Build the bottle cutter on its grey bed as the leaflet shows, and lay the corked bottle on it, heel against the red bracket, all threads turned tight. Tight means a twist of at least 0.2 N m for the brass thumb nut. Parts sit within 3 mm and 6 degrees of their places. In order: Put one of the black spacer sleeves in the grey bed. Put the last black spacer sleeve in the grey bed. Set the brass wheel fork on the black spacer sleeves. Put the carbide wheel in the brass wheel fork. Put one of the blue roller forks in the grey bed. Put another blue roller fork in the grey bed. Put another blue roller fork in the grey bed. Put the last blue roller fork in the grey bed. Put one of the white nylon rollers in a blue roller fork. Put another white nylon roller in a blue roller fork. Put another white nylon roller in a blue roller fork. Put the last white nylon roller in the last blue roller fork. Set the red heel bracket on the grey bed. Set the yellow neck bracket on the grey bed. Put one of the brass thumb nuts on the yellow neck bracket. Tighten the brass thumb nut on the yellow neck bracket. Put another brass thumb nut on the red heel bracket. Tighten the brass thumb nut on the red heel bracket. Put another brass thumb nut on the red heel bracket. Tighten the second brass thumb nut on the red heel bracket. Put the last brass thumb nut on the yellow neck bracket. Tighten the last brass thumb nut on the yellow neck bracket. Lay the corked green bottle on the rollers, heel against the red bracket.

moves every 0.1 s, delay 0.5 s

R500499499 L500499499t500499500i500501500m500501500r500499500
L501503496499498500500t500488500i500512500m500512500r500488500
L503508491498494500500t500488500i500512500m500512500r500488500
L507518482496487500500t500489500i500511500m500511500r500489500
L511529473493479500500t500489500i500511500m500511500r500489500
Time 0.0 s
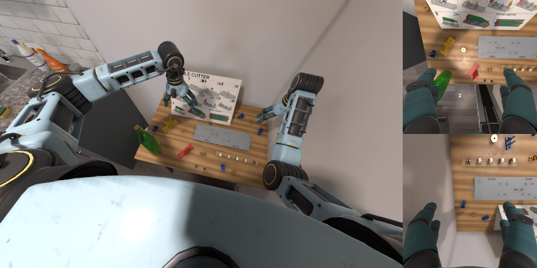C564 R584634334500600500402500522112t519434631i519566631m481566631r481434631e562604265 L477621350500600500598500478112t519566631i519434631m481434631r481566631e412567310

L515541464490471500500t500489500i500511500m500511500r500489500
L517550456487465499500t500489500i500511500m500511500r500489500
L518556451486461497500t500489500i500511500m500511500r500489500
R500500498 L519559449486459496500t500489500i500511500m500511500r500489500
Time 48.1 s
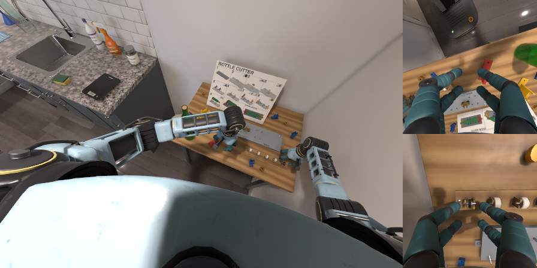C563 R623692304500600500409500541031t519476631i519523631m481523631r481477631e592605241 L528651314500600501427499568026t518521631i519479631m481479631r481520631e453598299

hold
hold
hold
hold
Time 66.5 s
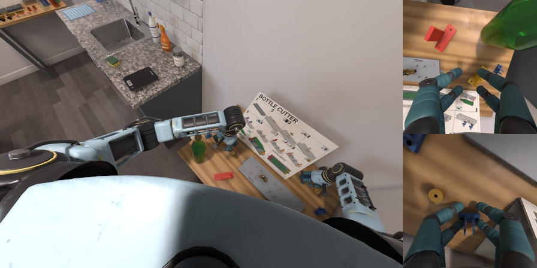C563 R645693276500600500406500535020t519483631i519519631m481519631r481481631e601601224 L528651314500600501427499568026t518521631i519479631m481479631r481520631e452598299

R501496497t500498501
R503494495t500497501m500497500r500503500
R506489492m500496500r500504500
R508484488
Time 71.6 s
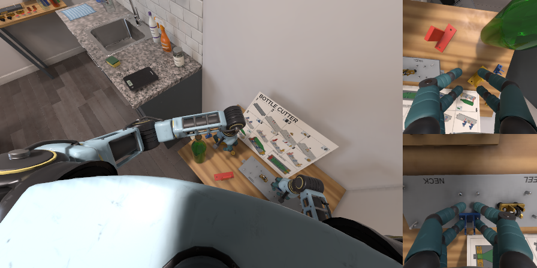C563 R602690265501600502434499575011t519486631i519513631m481515632r481485631e579606197 L528651314500600501427499568026t518521631i519479631m481479631r481520631e453598299

Rm500502500r500498500
R499497499m500503501r500497501
R500494499m500505502r500495502
R500489499m500505502r500495502
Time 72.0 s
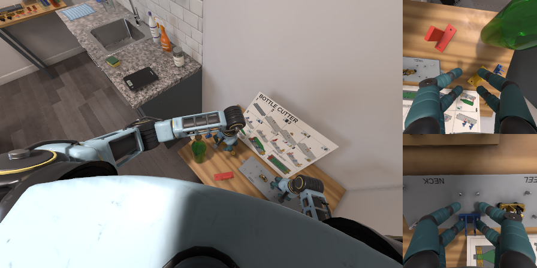C563 R601690265501600502434499575030t519477631i519522631m481517629r481484628e579606197 L528651314500600501427499568026t518521631i519479631m481479631r481520631e453598299

R501482499500501499500r500496502
R504478496501505498500m500502501
R510476493501510497500
R519479488502519495500
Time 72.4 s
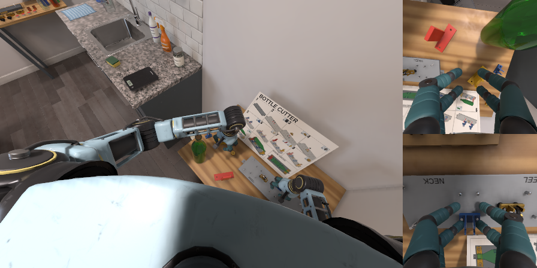C563 R601689265501600502434499575031t519476631i519523631m481519629r481482629e579606197 L528651314500600501427499568026t518521631i519479631m481479631r481520631e453598299

R529485483503528492500
R538491478504536490500e479501492
R543496474504541488500e476505497
R545498472503544486500e476508503
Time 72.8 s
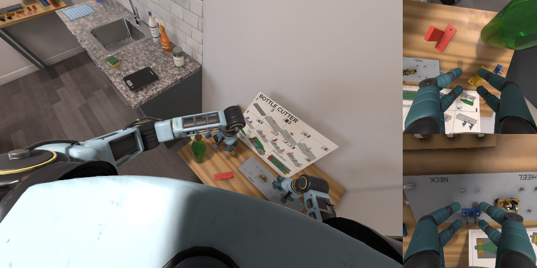C563 R602684265502600502436499577031t519476631i519523631m481523631r481477631e579605195 L528651314500600501427499568026t518521631i519479631m481479631r481520631e453598299

R545499472501545485500e479511510
R545499472499546485500
R544499473498547485500
R544499474496547485500
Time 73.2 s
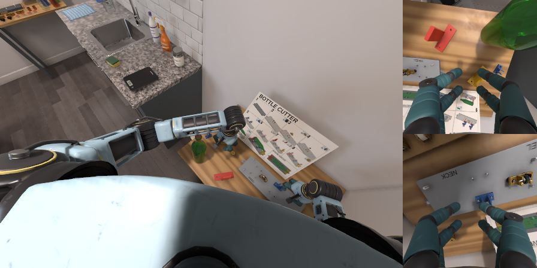C563 R612679260511599504463500593031t519476631i519523631m481524631r481477631e576604191 L528651314500600501427499568026t518521631i519479631m481479631r481520631e453598299

R543500475494546486500
R542500476493545487500
R540501478492544488500
R536502481492540490500
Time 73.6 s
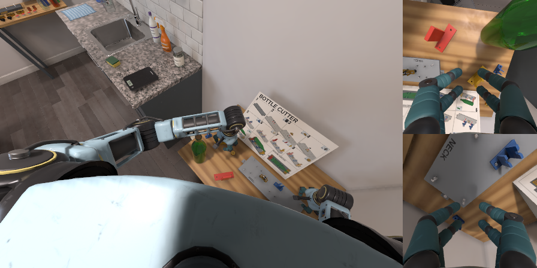C563 R628679251526597496513501599031t519476631i519523631m481524631r481477631e569606193 L528651314500600501427499568026t518521631i519479631m481479631r481520631e453598299

R529504485492533492500
R521505489494524494500
R512506493496515496500
R506505496
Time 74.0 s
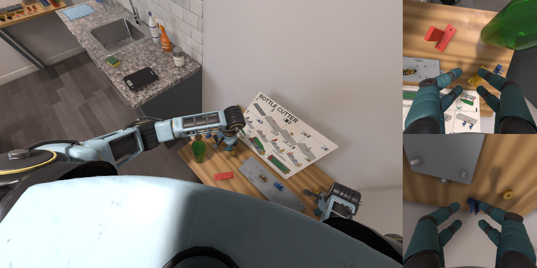C563 R643679242532591475560501580031t519476631i519523631m481524631r481477631e570611204 L528651314500600501427499568026t518521631i519479631m481479631r481520631e453598299

R501503499499503499500
R500500499
hold
hold
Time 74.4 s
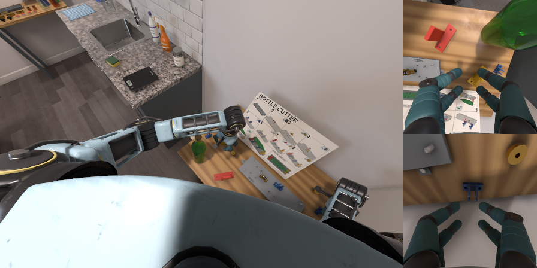C563 R652681237527586457585501553031t519476631i519523631m481524631r481477631e577613216 L528651314500600501427499568026t518521631i519479631m481479631r481520631e452598299

hold
hold
hold
R499503500
R499508501500499500500
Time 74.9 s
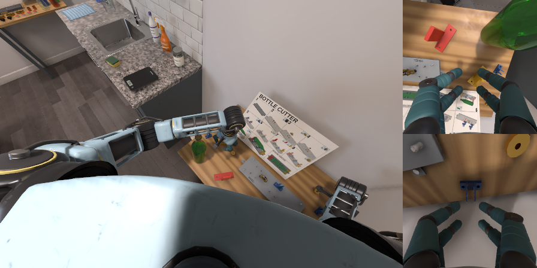C563 R653682236526585455587500549031t519476631i519523631m481524631r481477631e579612219 L528651314500600501427499568026t518521631i519479631m481479631r481520631e452598299

R500515501
R500520501
R500520500501499499500
R499516500
R499509500
hold
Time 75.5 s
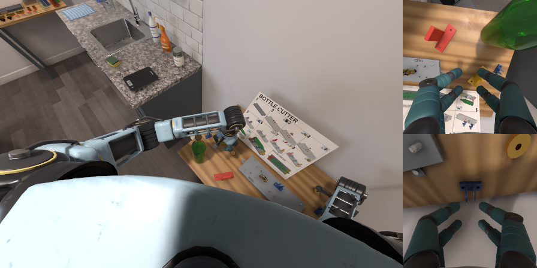C563 R653683236526585454587500550031t519476631i519523631m481524631r481477631e579612219 L528651314500600501427499568026t518521631i519479631m481479631r481520631e453598299

R498501499500500500500
hold
hold
R499499500
